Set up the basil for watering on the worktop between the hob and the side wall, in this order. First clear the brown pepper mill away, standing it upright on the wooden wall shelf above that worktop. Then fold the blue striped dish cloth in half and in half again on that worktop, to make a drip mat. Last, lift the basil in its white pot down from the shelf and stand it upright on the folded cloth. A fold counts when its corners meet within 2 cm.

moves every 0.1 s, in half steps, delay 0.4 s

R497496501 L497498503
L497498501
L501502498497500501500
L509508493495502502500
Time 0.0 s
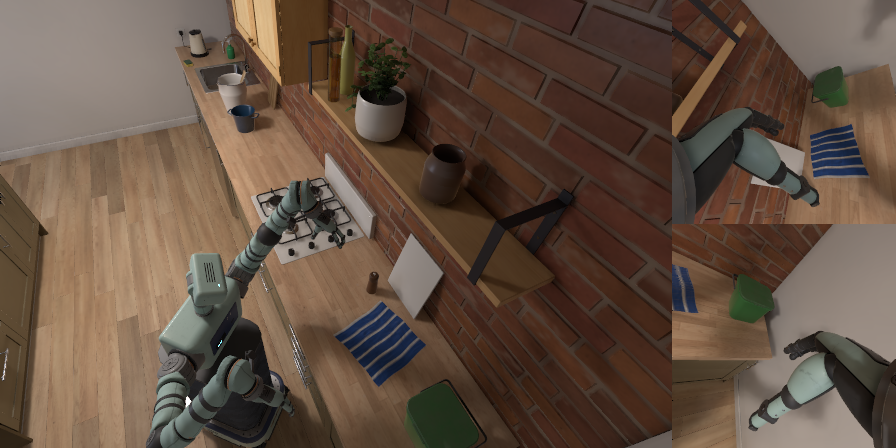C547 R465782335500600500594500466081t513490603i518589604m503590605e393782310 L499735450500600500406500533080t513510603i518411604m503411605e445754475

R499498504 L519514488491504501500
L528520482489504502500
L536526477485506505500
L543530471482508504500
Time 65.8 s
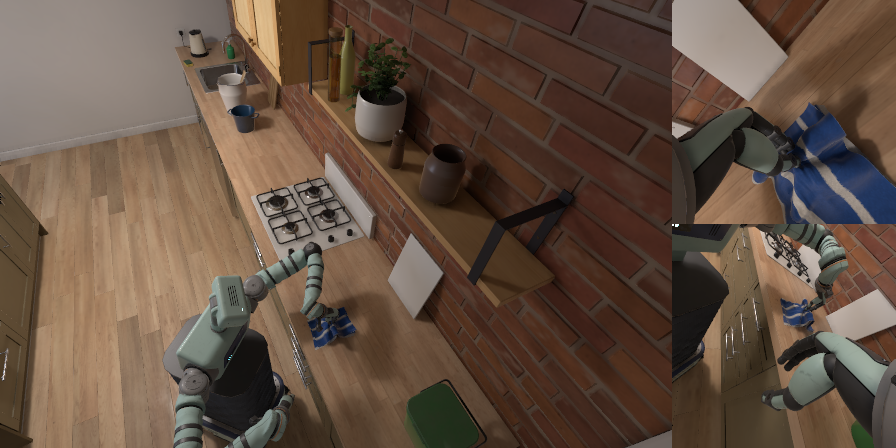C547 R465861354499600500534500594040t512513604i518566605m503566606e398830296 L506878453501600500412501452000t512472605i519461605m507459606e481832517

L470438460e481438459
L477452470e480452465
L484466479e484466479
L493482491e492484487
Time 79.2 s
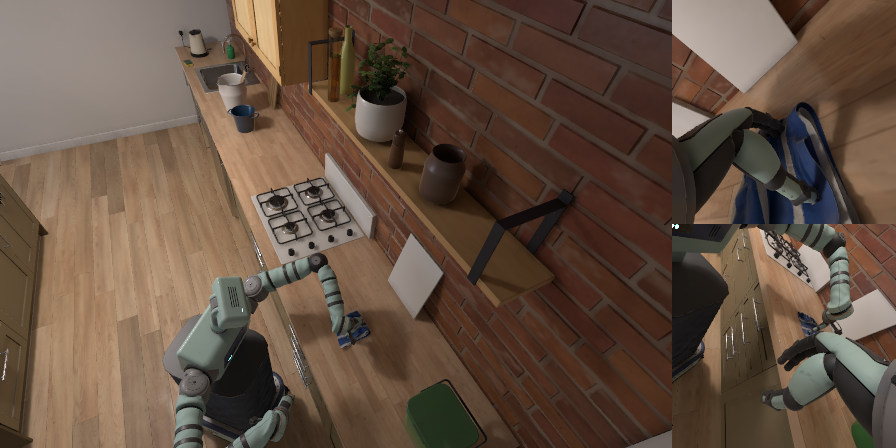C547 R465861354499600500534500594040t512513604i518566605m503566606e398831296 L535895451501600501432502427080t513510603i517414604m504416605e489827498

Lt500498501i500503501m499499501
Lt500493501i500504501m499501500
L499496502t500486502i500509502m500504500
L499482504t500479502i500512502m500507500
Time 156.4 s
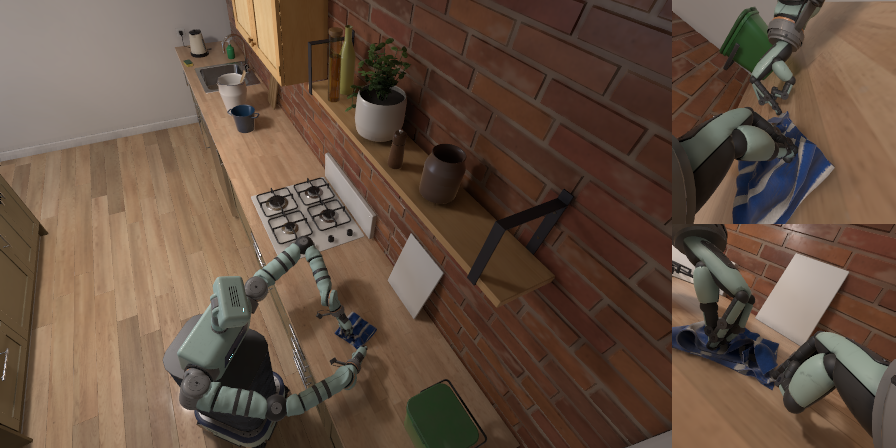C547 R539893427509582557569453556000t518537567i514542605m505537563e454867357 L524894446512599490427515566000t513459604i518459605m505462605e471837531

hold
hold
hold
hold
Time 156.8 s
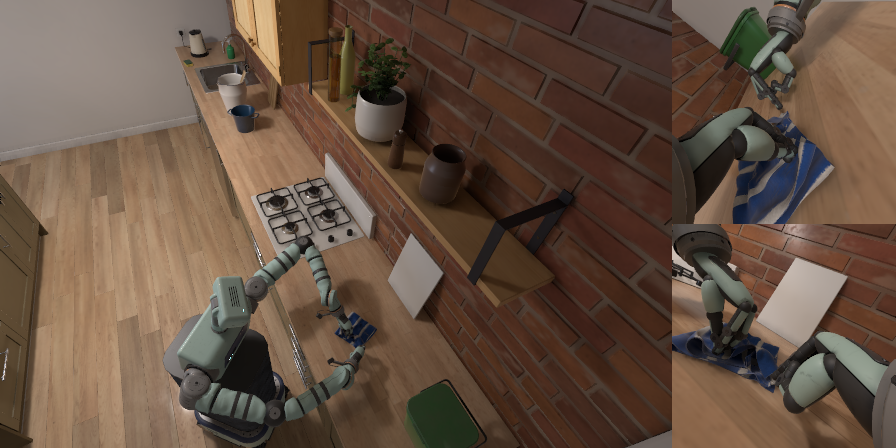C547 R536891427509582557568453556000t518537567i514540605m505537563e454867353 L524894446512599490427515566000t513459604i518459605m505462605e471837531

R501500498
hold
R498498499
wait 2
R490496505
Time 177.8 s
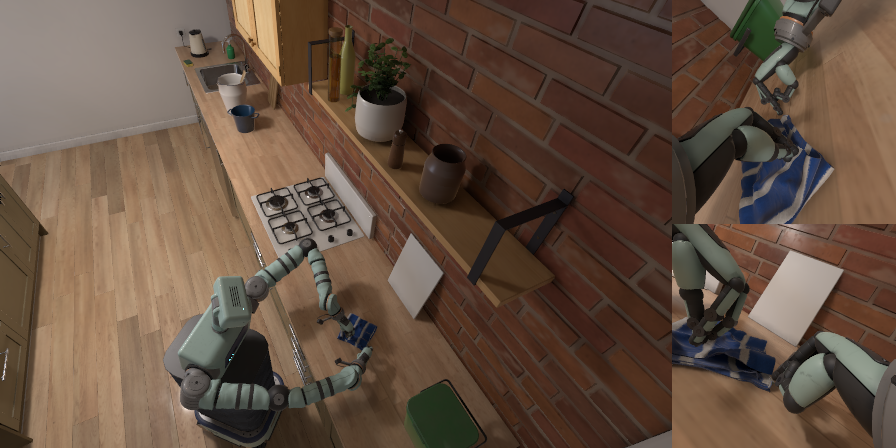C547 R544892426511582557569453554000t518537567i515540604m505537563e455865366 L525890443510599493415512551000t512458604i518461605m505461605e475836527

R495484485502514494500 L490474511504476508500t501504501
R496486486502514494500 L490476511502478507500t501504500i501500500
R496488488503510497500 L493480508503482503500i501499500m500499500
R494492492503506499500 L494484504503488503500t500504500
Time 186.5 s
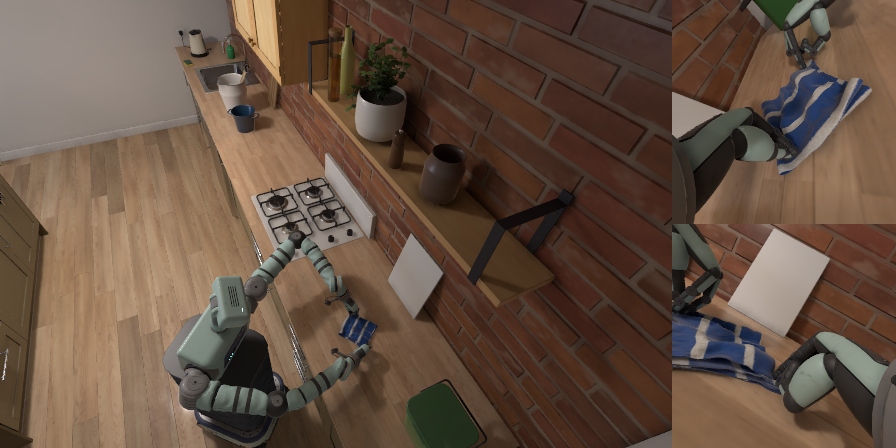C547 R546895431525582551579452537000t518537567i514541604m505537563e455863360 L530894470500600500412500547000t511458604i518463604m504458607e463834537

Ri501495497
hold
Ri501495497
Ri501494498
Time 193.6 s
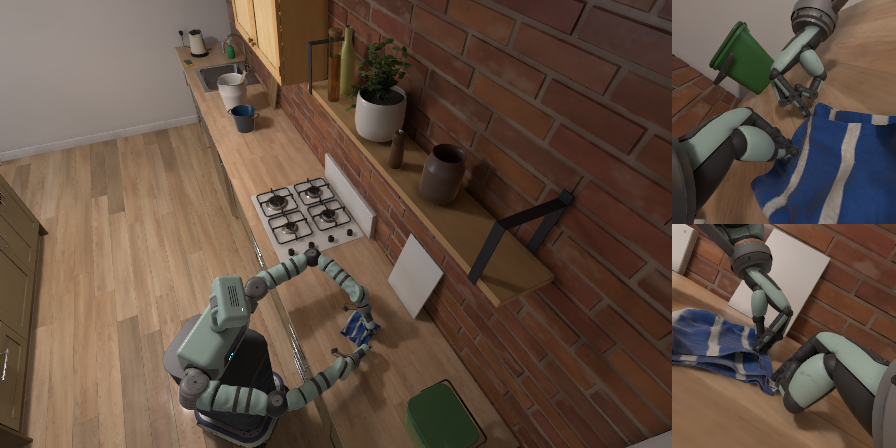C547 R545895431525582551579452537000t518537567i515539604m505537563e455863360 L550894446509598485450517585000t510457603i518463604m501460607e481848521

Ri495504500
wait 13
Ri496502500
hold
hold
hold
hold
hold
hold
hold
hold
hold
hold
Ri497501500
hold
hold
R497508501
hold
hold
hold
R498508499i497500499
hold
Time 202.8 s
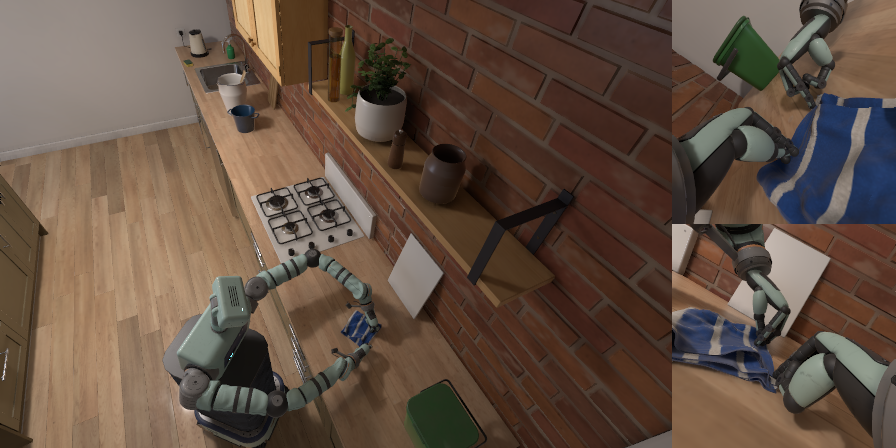C547 R546896431525582551579452537000t518537567i514542605m505537563e455863360 L554894451509599485450517585000t511455603i518463604m502460606e482849520

L516498516
L514498515
Ri497502499 L514498515
Ri498502500 L514498515
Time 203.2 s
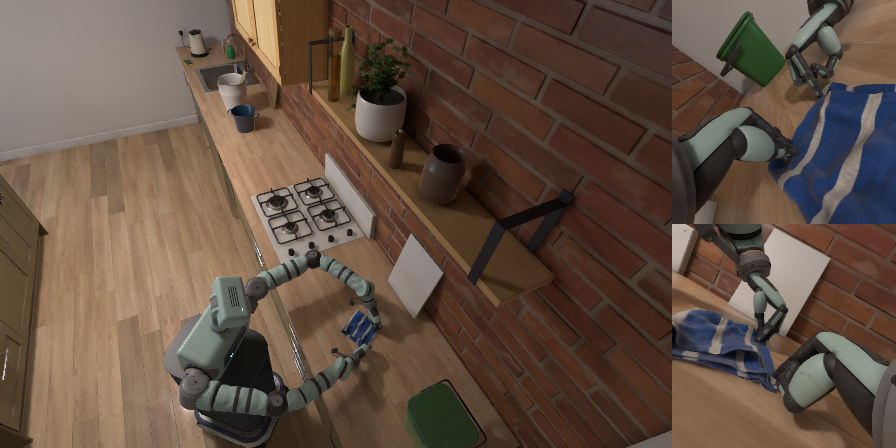C547 R545896431525582551579452537000t518537567i514543605m505537563e455863360 L558894454509599485450517585000t511455603i518463604m502461606e482850520

L514498515
L514498515
L514498514
L512494513
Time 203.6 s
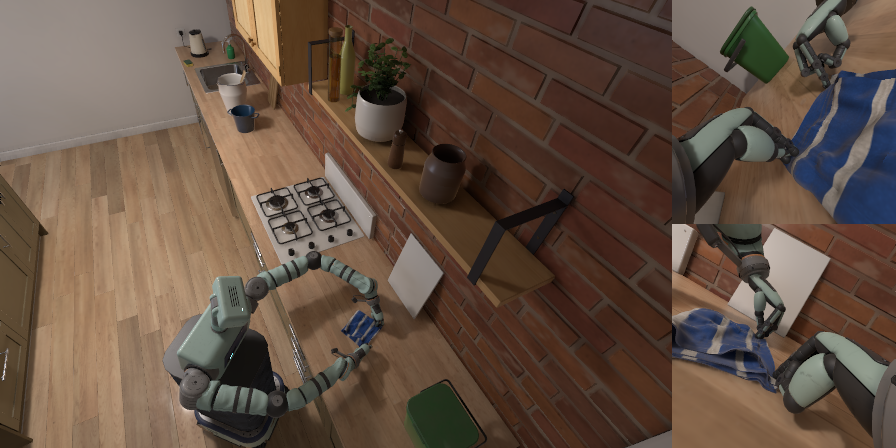C547 R545896431525582551579452537000t518537567i514542605m505537563e455863360 L561893458509599485450517585000t511455603i518463604m502460607e483851519

L509482510
L506472506
L501466503
Ri498503500 L495464496502498501500e499478497
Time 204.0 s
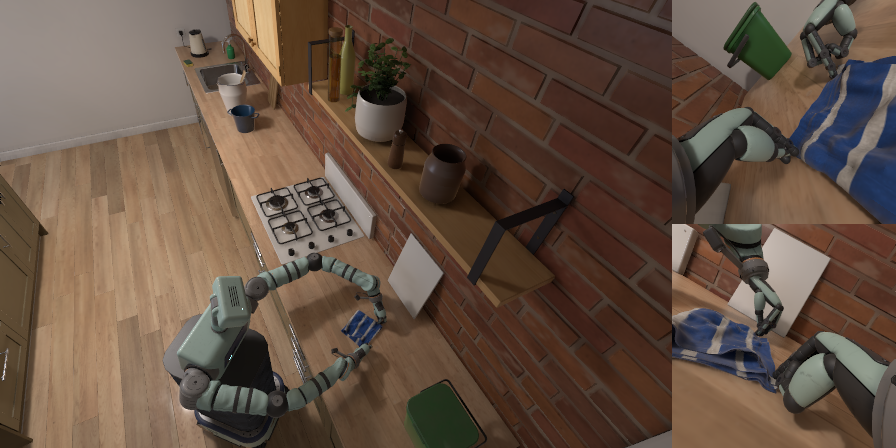C547 R546896431525582551579452537000t518537567i514542605m505537563e455863360 L564893462509599485450517585000t511455603i518463604m502460607e484852517

Ri498503500 L484466490503492503500t502507502i500496502m502498499
Ri498503500 L476468485505486504500t502508503i500495501
Ri498503500 L465470479507478505500t501508503i500496500
Ri498503500 L457472472508474507500i500498499
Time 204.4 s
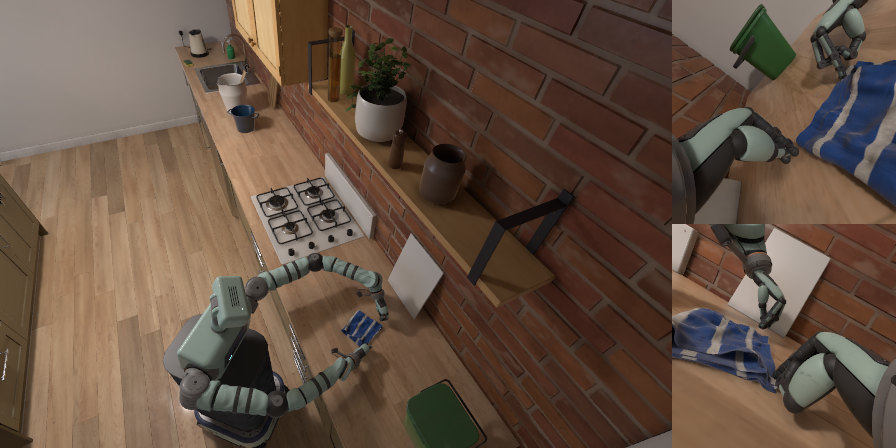C547 R546896431525582551579452537000t518537567i514542605m505537563e455863360 L566889463509599485450517585000t511455603i518463604m502460607e484851516

Ri498503500 L455472471509474510500i501498500
Ri498503500 L460474475508476507500t500506501m499500499
Ri498502500 L471482481507480505500i502497500
L481488489505486504500i501497501m499500500
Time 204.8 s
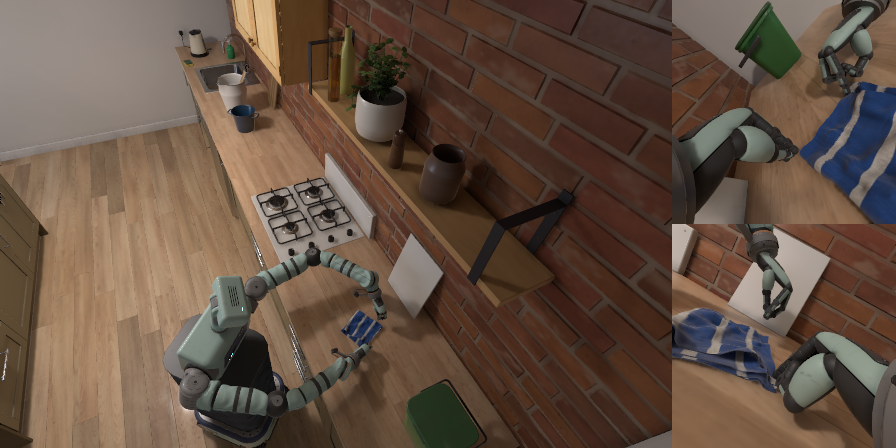C547 R545896431525582551579452537000t518537567i514542605m505537563e455863360 L561882460508599490441513580000t511458604i518460605m503458606e482843520

Lt499504501i501499501m500501500
Ri498502499 Li501499501
hold
Lt499505501i501498500
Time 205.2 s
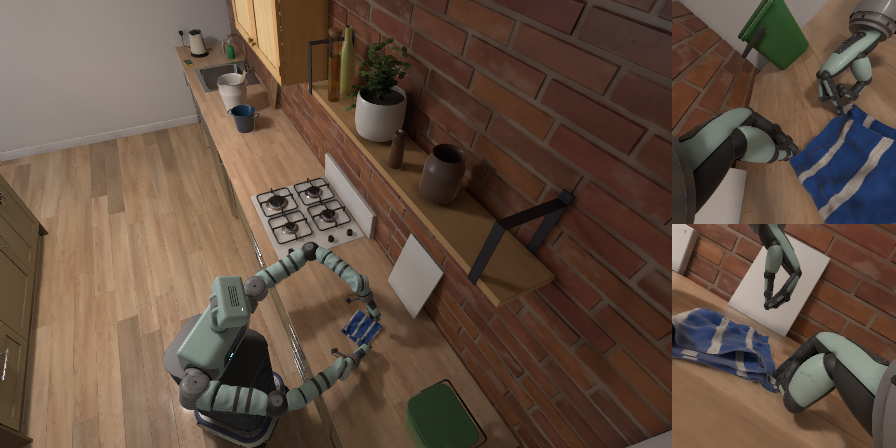C547 R545896431525582551579452537000t518537567i514543605m505537563e455863360 L553877456504600497427505568000t511458603i519460604m502457606e479836521

hold
hold
Lt498504501
Lt498503501i501499501
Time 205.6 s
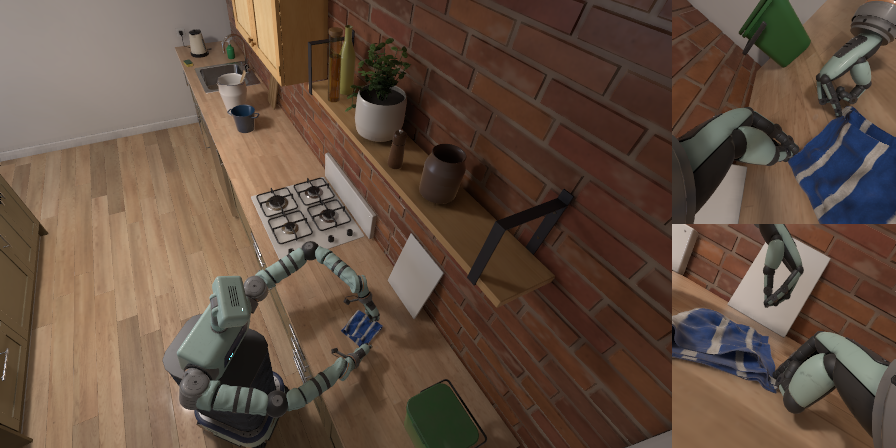C547 R545896431525582551579452537000t518537567i514542605m505537563e455863360 L552877455503600498425504566000t511458603i520460604m502458606e479836521

hold
hold
Lt498504501i501498501
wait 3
Li500499500
Lm499500500
hold
Lt499503500
Lt499504500
hold
L497498497t499502501
R496502499 L489498496500496500500t499502501m501500500
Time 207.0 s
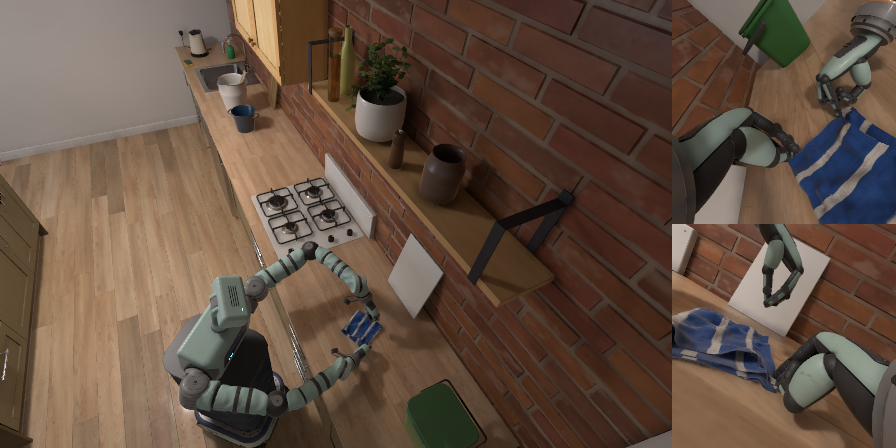C547 R545896431525582551579452537000t518537567i514542605m505537563e455863360 L552877455503600498425504566000t511459603i521459604m501458606e479836521

R496496499 L477500492499490502500
R496488499 L468500489499486502500i499500500
R495480496i498503500 L460500488500484500500i499500500
R496474486500496500500i499502500 L460500488500484500500i500501500
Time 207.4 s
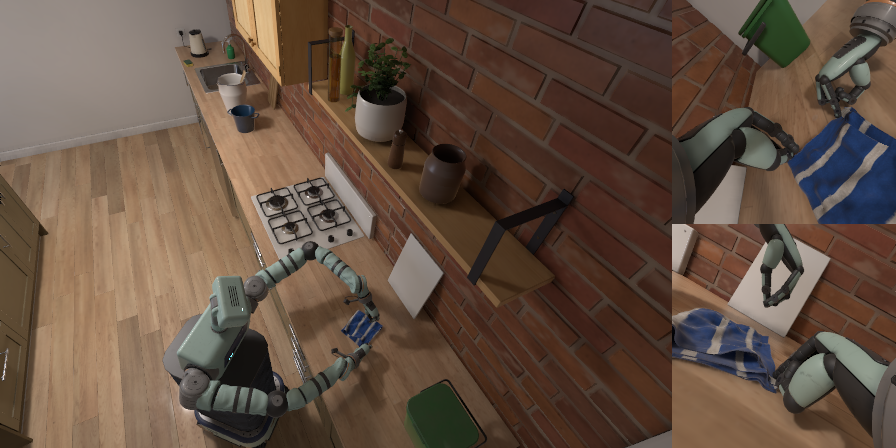C547 R546896431525582551579452538000t518537567i514542605m505537563e455863360 L551877455503600498424504565000t511459602i521459604m501458606e479835522

R499472474500494500500i499500500 L464500489500484500500i501500500
R502474465500492500500i500499500 L468500489500486500500
R503476461500492500500 L470500489500488500500
R504478465498494499500 L473500493499490502500
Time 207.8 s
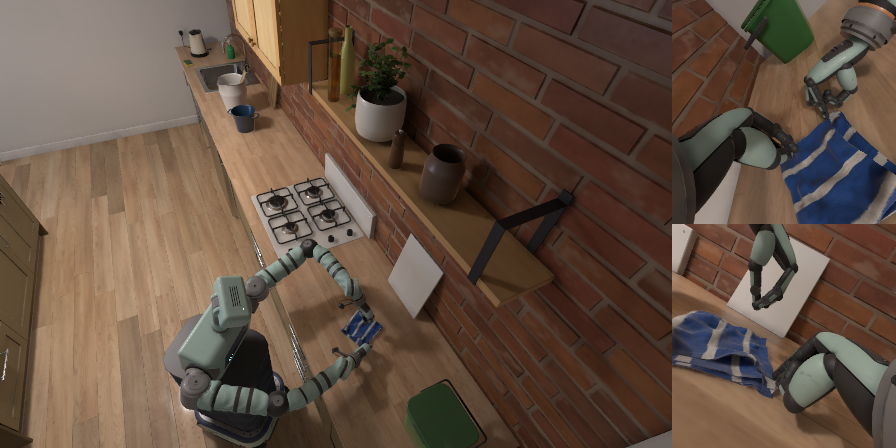C547 R546892430524582551579453539000t518537567i514541605m505537563e455862359 L543878452503600498417503556000t511459602i520459604m502458606e476833524

R502480469498494499500 L477500494499490502500i499500500
R498486480 L485498495500494500500
L492498497
hold
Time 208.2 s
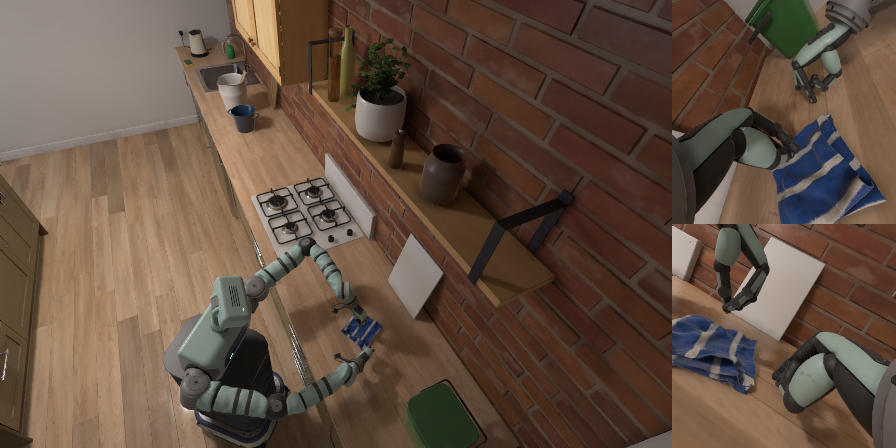C547 R547888423521583552577453543000t518537567i514540605m505537563e455863357 L538878450503600498413504549000t511459602i521459604m502458606e475832525

hold
hold
Rt500500506i499506502m500500503
Rt499495522i499521504m499503517
Rt497477535i500536502m498521535
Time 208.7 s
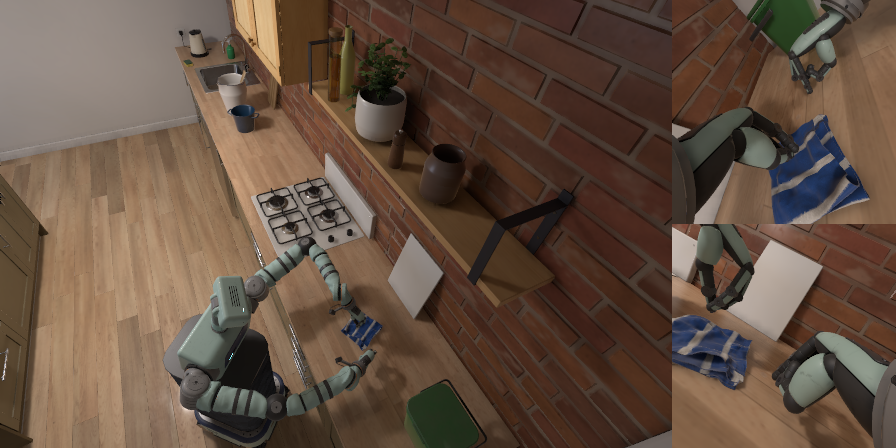C547 R548886420520583552576453545000t518537567i514540605m505537563e455862357 L536878450503600498411503545000t511459602i520459604m502458606e475832525

Rt495457531i503541499m498541539
Rt496459517i503527497m499549526
Rt498471502i504517496m500531510
Rt499486497m500518500
Rm500508499
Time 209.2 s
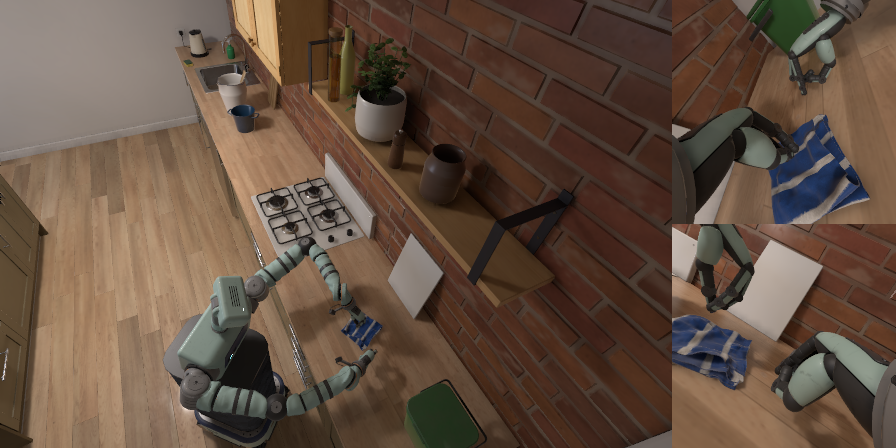C547 R548886420520583552576453545014t516528595i514565608m504544588e455862357 L536878450503600498411503545000t511459602i520459604m502458606e475832525

hold
Rt500499500
hold
hold
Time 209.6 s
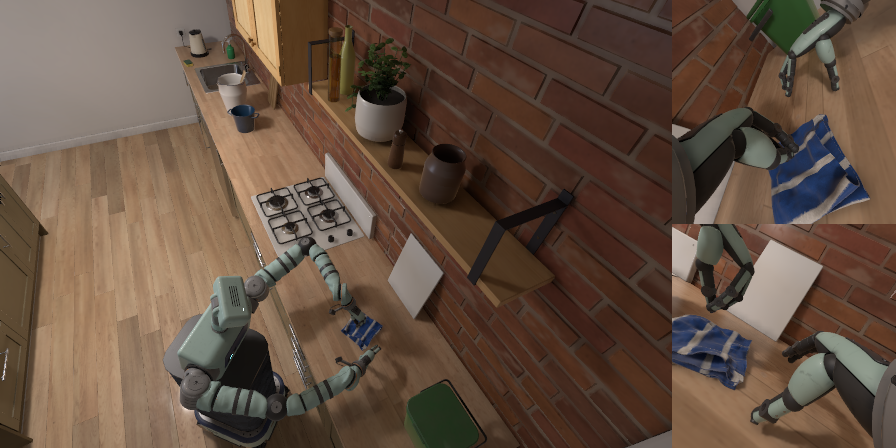C547 R548886420520583552576453545079t513493604i517584606m503584606e455862357 L536879450503600498411503545000t511459602i520459604m502458606e475832525

R496494501t500508501i500499500m500497500 L496496501
R493492502501498498500t500513501i500494500m500491500 L490498503502500501500
R490492505t500515501i500491500m500487500 L487500506
R489494507499498497500t500513500i500493499m500487500 L484498509
R488494509497498497500t500512500i500493499m500488500 L481498512501500503500
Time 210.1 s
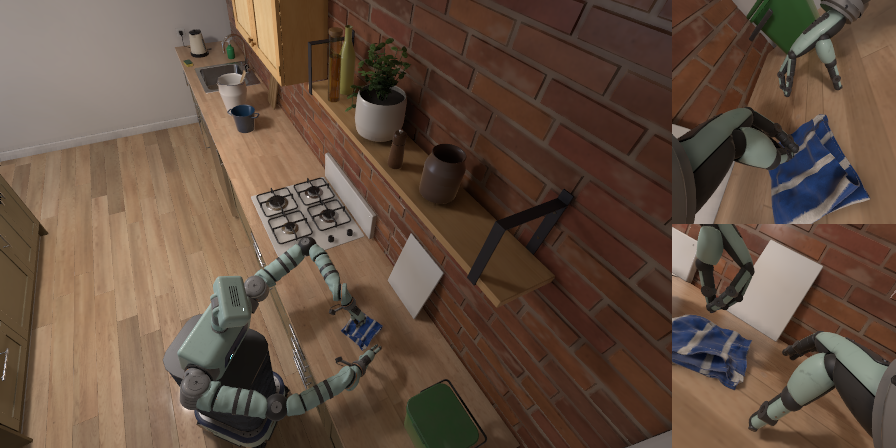C547 R548886420520583552576453545081t513489603i518585606m503589605e455862357 L536879450503600498411503545000t511459602i520459604m502458606e475832526

R487494512499496497500t500514500i500491499m500488500 L480500514i501500500
R486494514499496496500t500515500i500489500m500488500 L478500514
R484496516498496495500t500512500i500488500m500488500 L478500514502498501500
R484496516498496495500t500503500i500488500m500489500 L481500512
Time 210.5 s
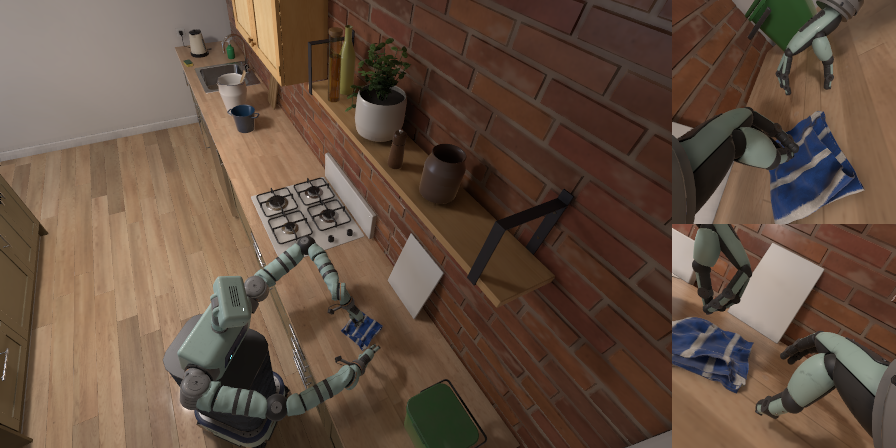C547 R547886421521583552575452546060t513504605i518576606m503577605e455862357 L534879452502600499411503546000t511459602i520459604m502458606e473832527

R483496517498496495500t500503500i500495500m500495500 L483500511501500503500
R483498519498494495500t500502500i500495500m500496500 L487498508i499500500
R483498519498494495500t500504499i500498499m500499499 L490498505
R483498519498494495500t500501500i500498500m500498500
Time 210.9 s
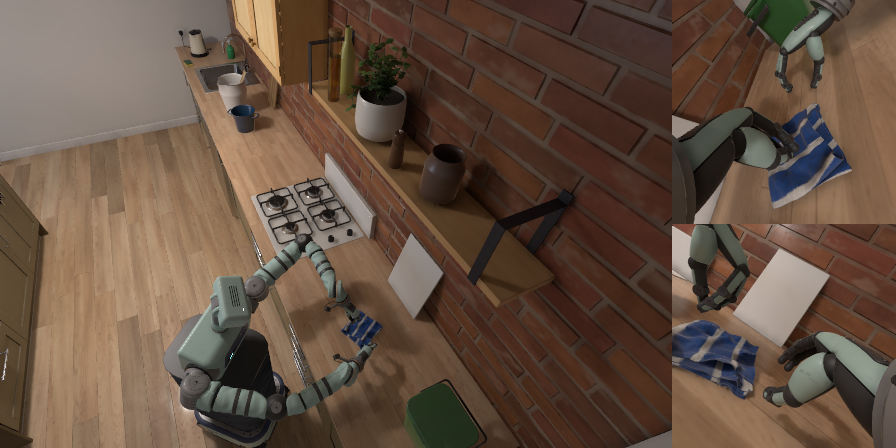C547 R546885424522583551572451549032t513520605i518565605m503563605e455862356 L529880455501600500411501545000t511459602i521459604m502458606e470831530

R483498519498496495500t500504499i500497499
R483500519498496495500t501510497i500493498m500497499
R485500518500494494500t500501500i500499500m500499500e502504507
R486502516499494496500t501505499i500497500m500498500e501504509 Le504496495
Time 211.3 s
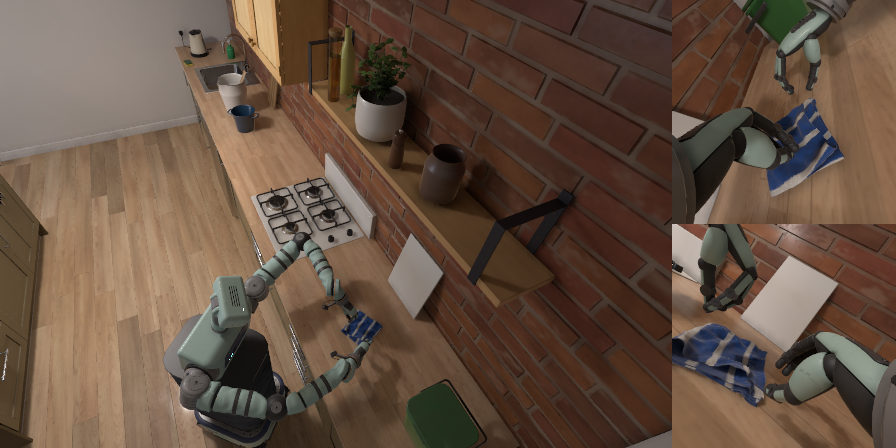C547 R543886429523583551568449553022t513523604i518557605m503557605e455863356 L527880457500600500411500545000t511460602i521459604m502458606e468831532

R486502516498496495500t500494502i500503502m500501501
R484500516498496495500t500495501i500502501
R485502512499496497500
R488502511499498497500
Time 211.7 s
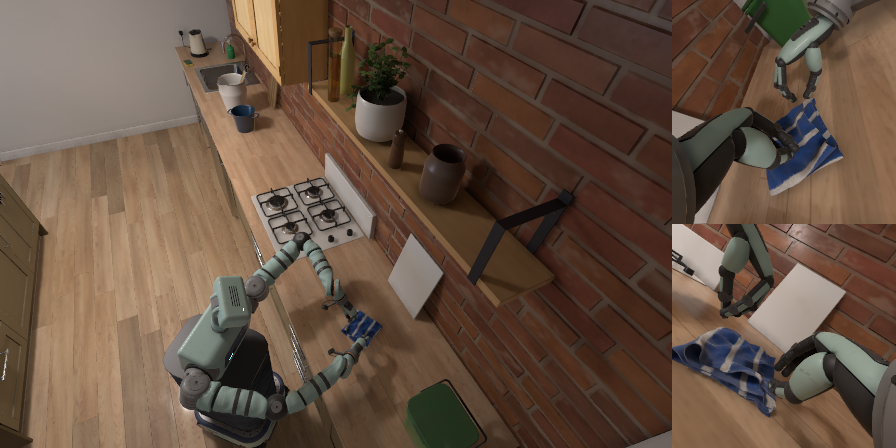C547 R540887433524583550564447556012t513529603i518552604m503555604e455863357 L527880457500600500411500545000t511460602i520459604m502458606e468831532

R490502509499498497500
R492500506499498497500
R493500502
hold
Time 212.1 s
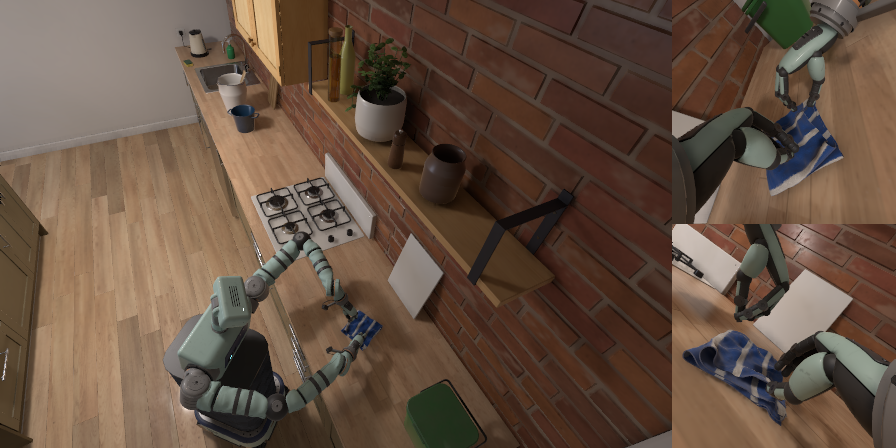C547 R538888437525583550561446559019t513524604i518555605m503555605e455864357 L527880457500600500411500545000t511460602i520459604m502458606e468830532

hold
R496496501
hold
hold
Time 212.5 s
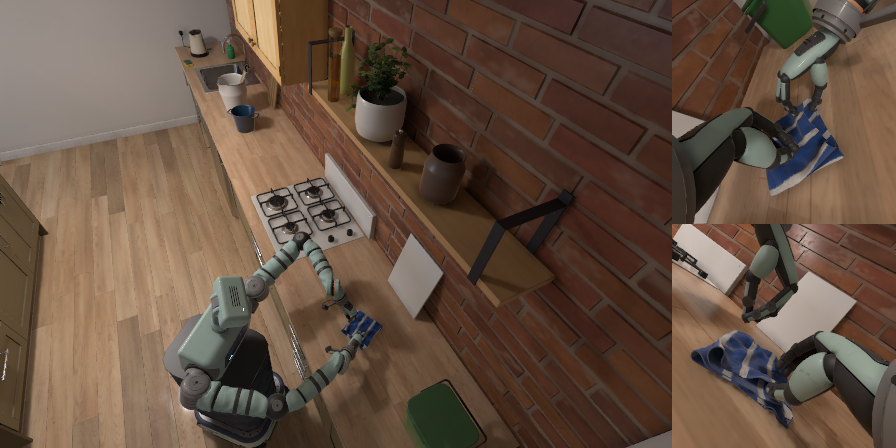C547 R537889438526583549559446560020t513523604i518555606m503555605e455864358 L527880457500600500411500545000t511460602i520459604m502458606e468830532

R499502502
R504506506
R506508508
R505506510
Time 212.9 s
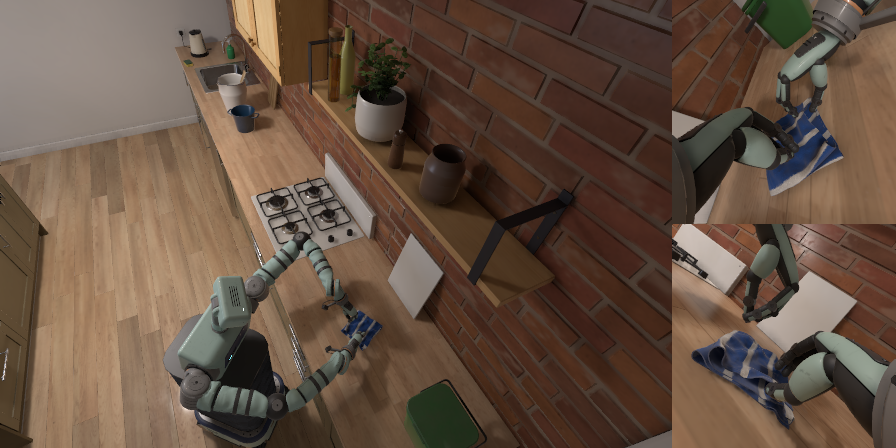C547 R537889438526583550559446560020t513523604i518555606m503555605e455864358 L527880457500600500411500545000t511460602i520459604m502458606e468830532

R504502508
R502500507
R502498507
R502496505
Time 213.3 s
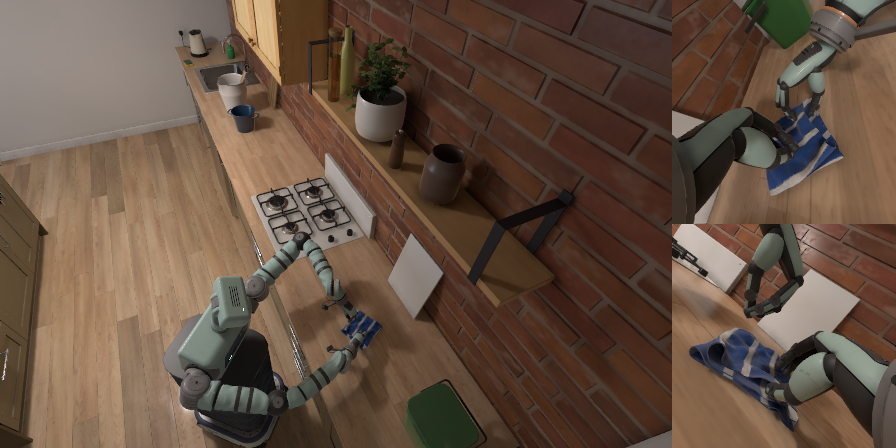C547 R539891440526583550559446560020t513523604i518555606m503555605e455866362 L527880457500600500411500545000t511460602i520459604m502458606e468830532

R502496505
R502494505
hold
hold
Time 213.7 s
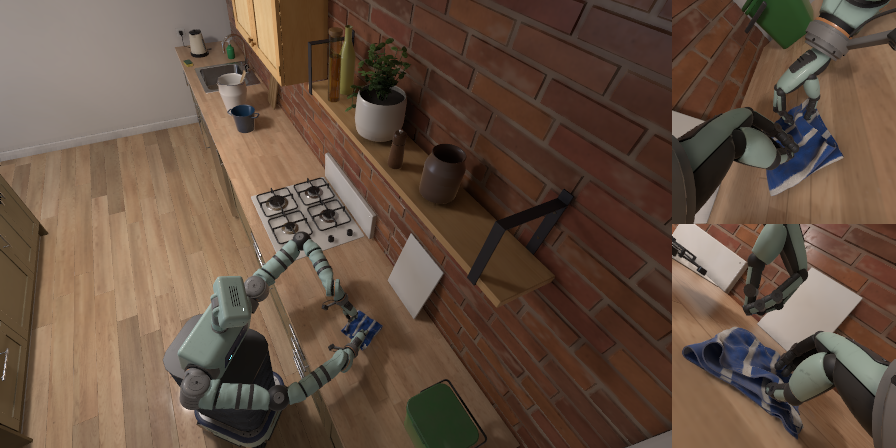C547 R541892442526583550559446560020t513523604i518555606m503555605e455867367 L527880457500600500411500545000t511460602i520459604m502458606e468830532

hold
Rt500505500i500494500m500495500
R493496495
R493498495i500494500m500495500
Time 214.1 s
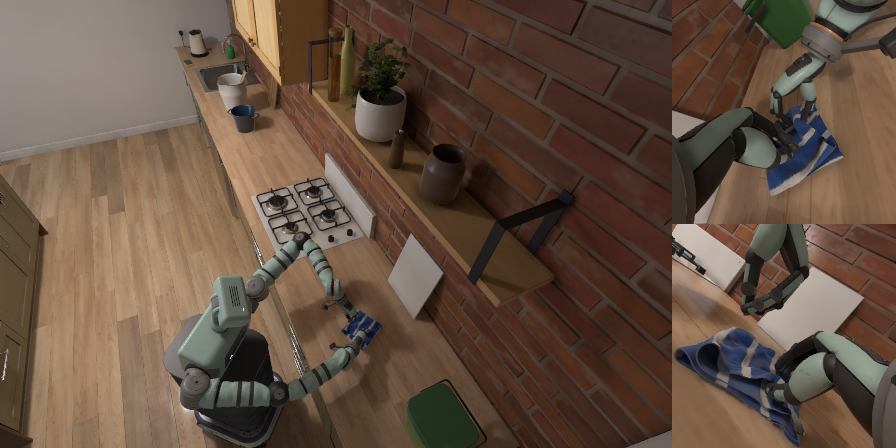C547 R542892443526583550559446560020t513523604i518555606m503555605e455866370 L527880457500600500411500545000t511460602i520459604m502458606e468830532

R492498497t500504500i500494500m500495500
R492496497t500504500i500494500m500495500
R491496495i500493500m500495500
R491498495t500504500i500493499m500494500
Rt500504500i500493498m500494500
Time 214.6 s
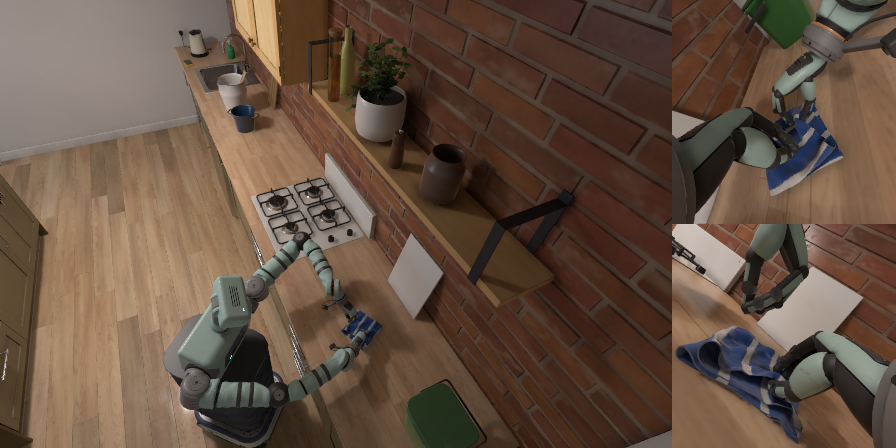C547 R542892443526583550559446560010t513527604i518550606m503550605e455867369 L527880457500600500411500545000t511460602i520459604m502458606e468830532

R493496495t500504500m500494500
R493496495t500506500m500494500
Rt500503499i500499500m500498499
Rt501509497i499495498m501496498
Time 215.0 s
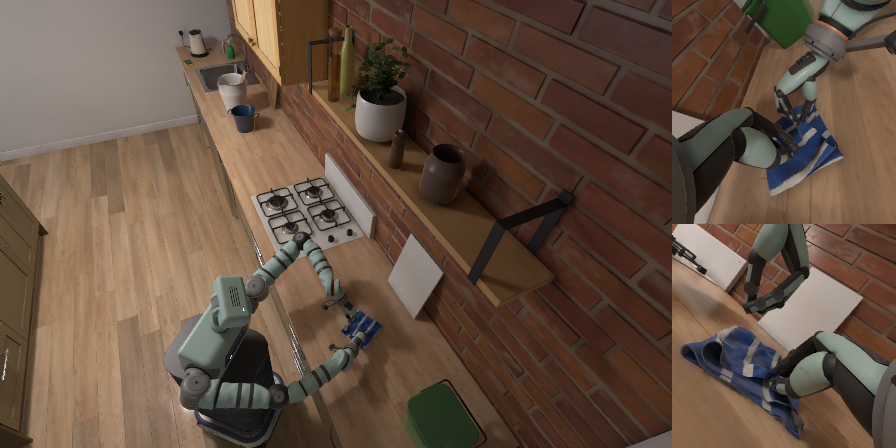C547 R541892442526583550559446560000t513531605i518543606m503544606e455867368 L527880457500600500411500545000t511460602i520459604m502458606e468830532

Rt501515494i498490496m501494496
Rt502518494i498488495
hold
Rm500494497
hold
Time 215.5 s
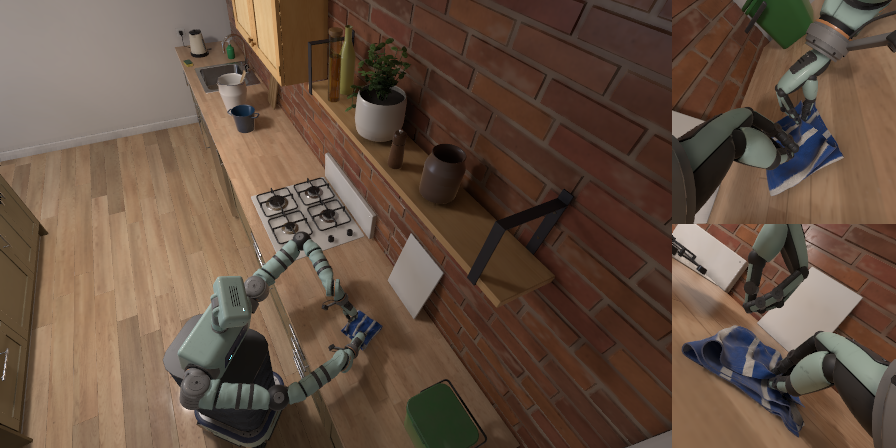C547 R541892442526583550559446560000t513531605i518542605m504541606e455867367 L527880457500600500411500545000t511460602i520459604m502458606e468830532

hold
hold
R491494495
R486492491
R483492488
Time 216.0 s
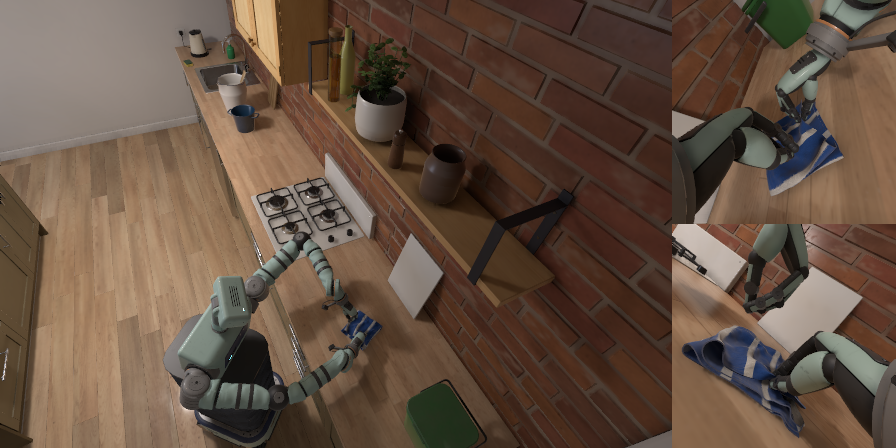C547 R541892442526583550559446560000t511531605i515542605m503540606e455867367 L527880457500600500411500545000t511460602i520459604m502458606e468830532

R484494486
R485496488
R484496490
hold
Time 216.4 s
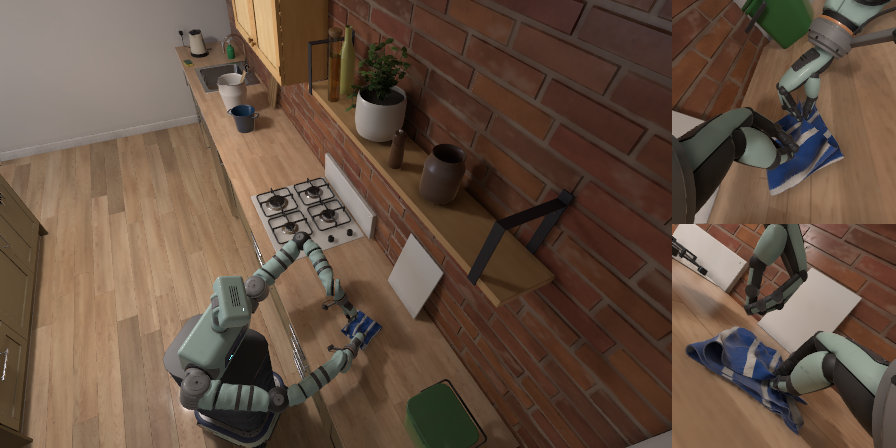C547 R539892440526583550559446560000t511531605i515542605m502540606e455867363 L527880457500600500411500545000t511460602i520459604m502458606e468830532

hold
hold
hold
R494494498
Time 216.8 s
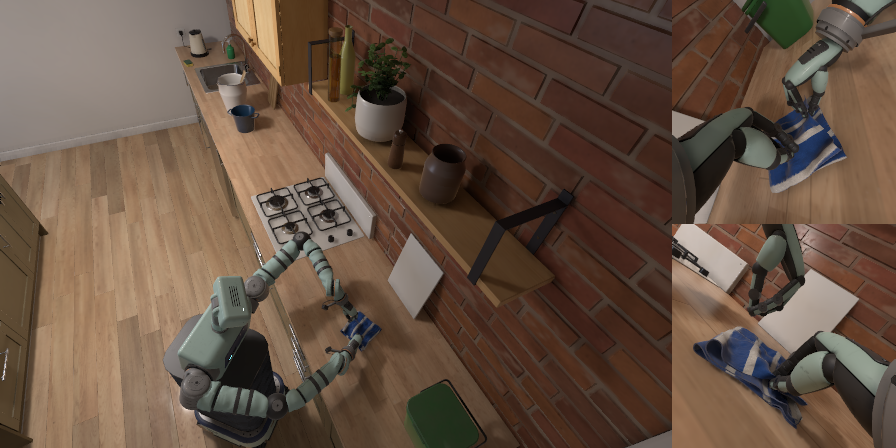C547 R537892439526583550559446560000t511531605i515542605m502540606e454867359 L527880457500600500411500545000t511460602i520459604m502458606e468830532

R492492497t503513495i502492497m501498498
R493490495t502503498i503502500m501506499
R493490495t502496499i502510501m501509499
Rt501494500i501511500m501511500
R494492498t501493500i501512499m500509500
R492492497t500496500i500505499m500505500
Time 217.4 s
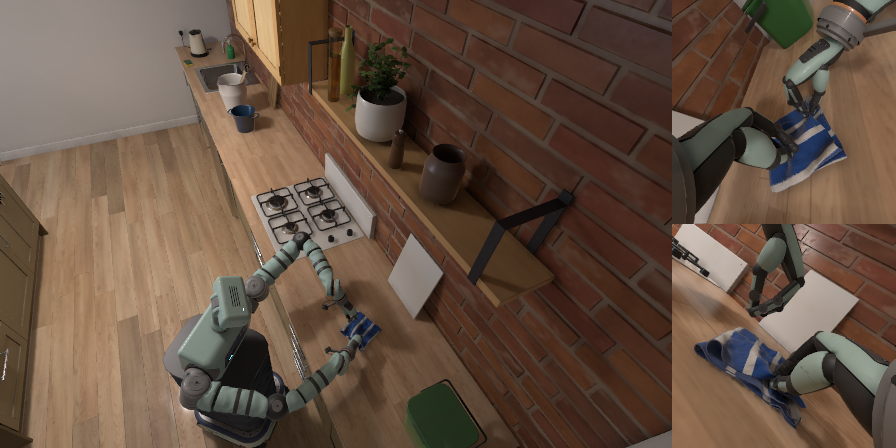C547 R537891438526583550559446560000t512532605i516542605m503541606e454866358 L527880457500600500411500545000t511460602i520459604m502458606e468830532

R492492497t500499500i500501500
R493492495
R493492495
R490488492
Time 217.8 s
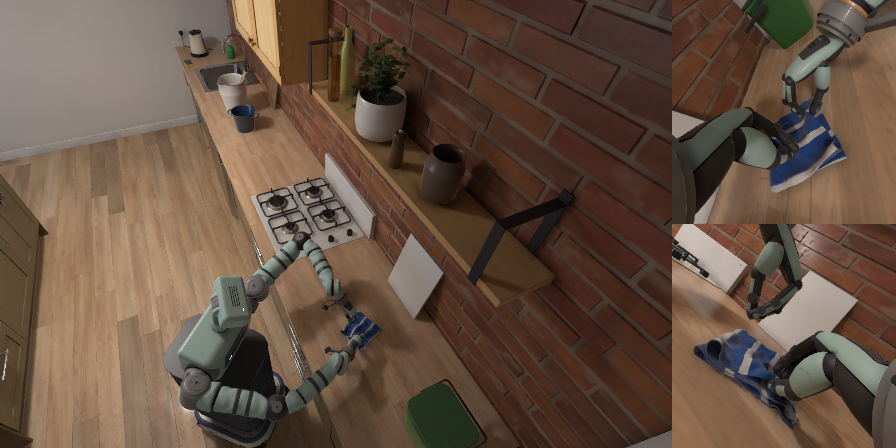C547 R537890438526583549559446560014t513526605i518553605m504552605e454865357 L527880457500600500411500545000t511460602i520459604m502458606e468830532

R487484489
R486484486 Lm499500500
R484484486
R483484488
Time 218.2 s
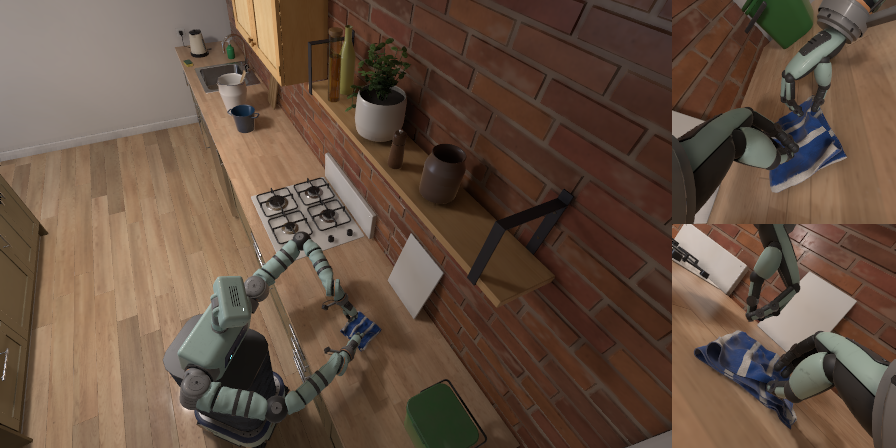C547 R536890437526583549559446560015t513526605i518553605m503553605e454865356 L527880457500600500411500545000t511460602i520459604m502458606e468830532

R485484488e497488484
R488490492e499494491 Li500501499
Re500502500 Lm501500500
hold
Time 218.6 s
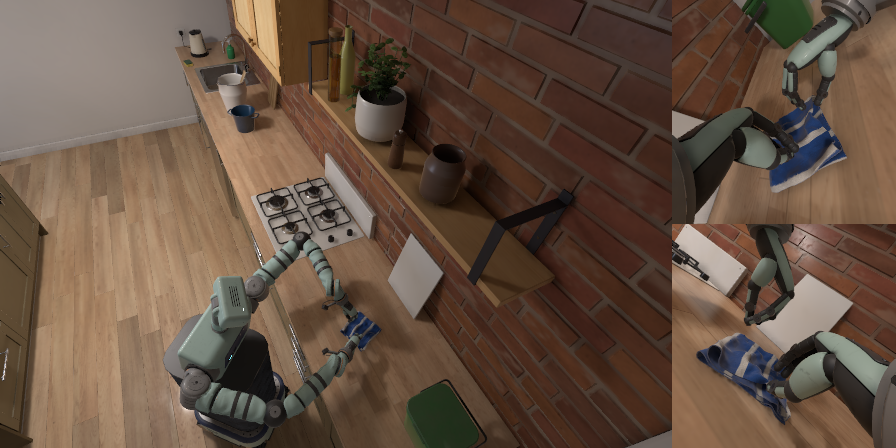C547 R534887435526583549559446560014t513526605i518553605m503553605e454863351 L527880457500600500411500545000t511460602i520459604m502458606e468830532

hold
hold
R496494499 Li499501500
R496488499 L496490501
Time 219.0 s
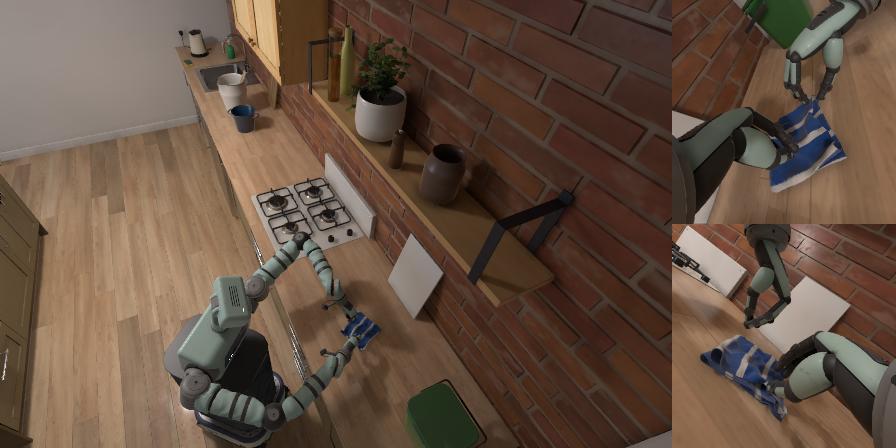C547 R532886433526583549559446560014t513526605i518553605m503553605e453860348 L527880457500600500411500545000t511460602i521459604m502458606e468830532

R496480501e494506511 L496480501e503494499
R494470500501500498500e490506518 L496470499e503484497
R494464500e484494522 L496464499e501474496
R494458500e484486526 L494458500501500498500e499470496
R494450498e484478526 L496452501e499466496
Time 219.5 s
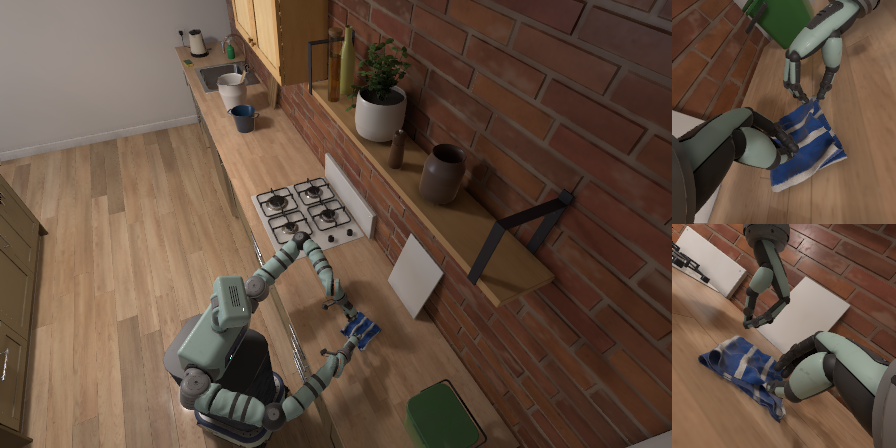C547 R532885433526583549559446560014t513526605i518553605m503553605e453860348 L527879457500600500411500545000t511460602i520459604m502458606e468830532

R496446499498500499500e486472527 L498446499e499466496
R496454499e486472527 L499452497e499468496
R497460497e487470525 L497460497e499468496
R497458497e487466525 L496460499e499466496
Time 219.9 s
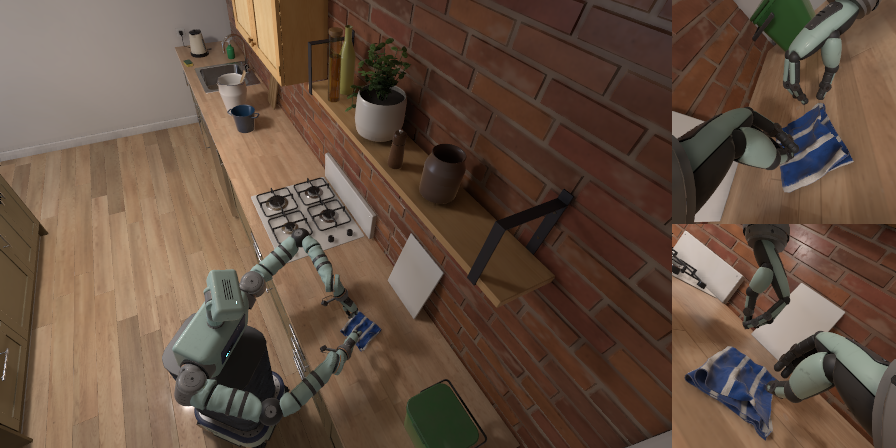C547 R532876434526583550559445560014t513526605i518553605m503553605e451858352 L526871457501600500411501545000t511460602i520459604m502458606e467824532

R496458499e488466528 L496458499e499466496
R496458499e489464526 L498456499e499466496
R496460501e489464524 L498458499e499468496
R496460499e489464524 L498462499e499468496
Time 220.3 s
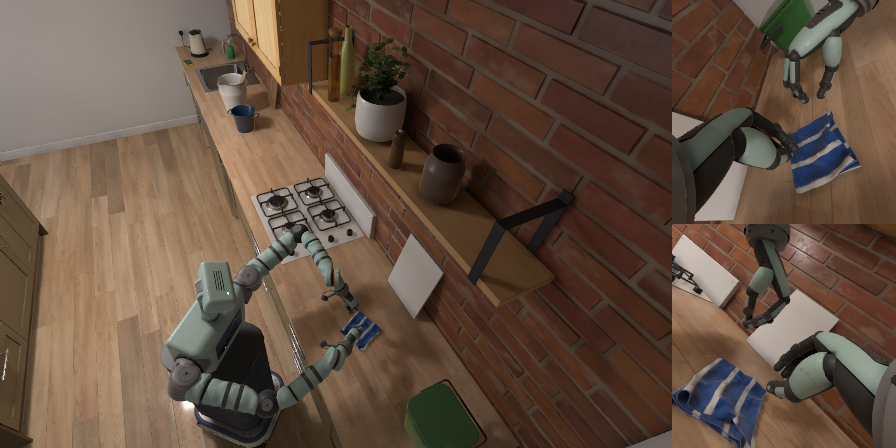C547 R532866433526583549558446560014t513526605i518553605m503553605e448851356 L526861457501600500411500545000t511460602i520459604m502458606e466816531

R496460499e491462524 L496462499t498502500e499468496
R497462497e491460524 L497460497e499468496
R496462499e491460524 L497462497e500468494
R496462499e492460523 L498462499e499468496
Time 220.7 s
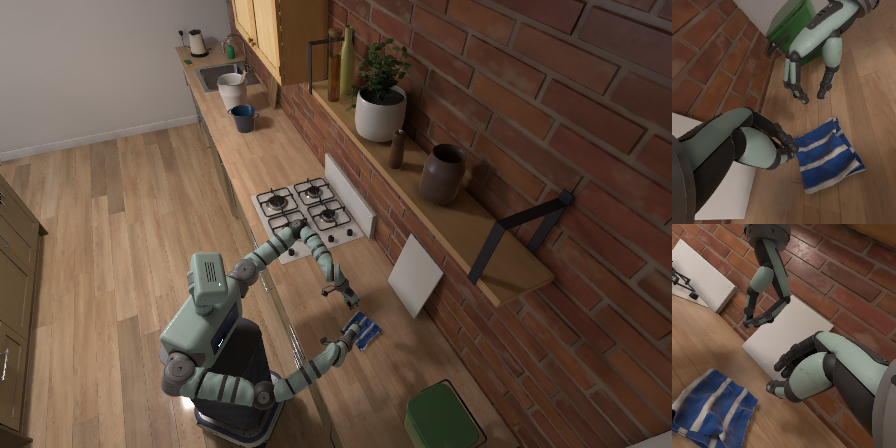C547 R532857434526583549559446560014t513526605i518553605m503553605e445843361 L527852458501600500411500545000t511460602i520459604m502458606e465808531

R496460499e492460523 L498460499e499470496
R497460497e492458521 L496460499e499470496
R496462499e492458521 L497462497e499468496
R496462499e494458521 L499462497e501470496
